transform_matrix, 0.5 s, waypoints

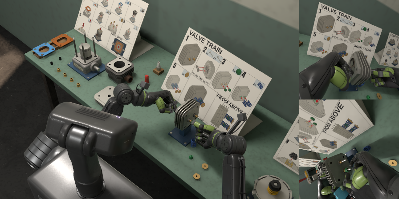R 536 49 113, -3 100 -5, 50 -3 -86, 13, tips 18 27 106, 17 67 108, 6 43 75, -10 40 66, -21 39 59. L 542 127 115, 13 -82 -56, -99 -16 1, 0, tips 21 -43 81, 19 -40 121, 6 -44 74, -10 -40 66, -22 -39 60. Base. Camera -231 -403 1127, 53 46 -71, 65 -76 0
right matrix: 0.864 0.503 -0.033 0.536 0.054 -0.028 0.998 0.049 0.501 -0.864 -0.052 0.113; gripper: 0.013; thumb: 0.018 0.027 0.106; index: 0.017 0.067 0.108; middle: 0.006 0.043 0.075; ring: -0.010 0.040 0.066; little: -0.021 0.039 0.059
left matrix: 0.096 -0.987 0.131 0.542 -0.553 -0.162 -0.817 0.127 0.828 0.006 -0.561 0.115; gripper: 0.000; thumb: 0.021 -0.043 0.081; index: 0.019 -0.040 0.121; middle: 0.006 -0.044 0.074; ring: -0.010 -0.040 0.066; little: -0.022 -0.039 0.060
base: 0.000 0.000 0.000

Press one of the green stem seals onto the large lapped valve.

right matrix: 0.865 0.502 -0.007 0.536 0.026 -0.030 0.999 0.047 0.501 -0.865 -0.039 0.114; gripper: 0.008; thumb: 0.018 0.032 0.106; index: 0.018 0.062 0.108
left matrix: 0.095 -0.987 0.130 0.542 -0.554 -0.161 -0.817 0.125 0.827 0.005 -0.562 0.115; thumb: 0.021 -0.044 0.080; index: 0.017 -0.041 0.122; ring: -0.010 -0.040 0.067
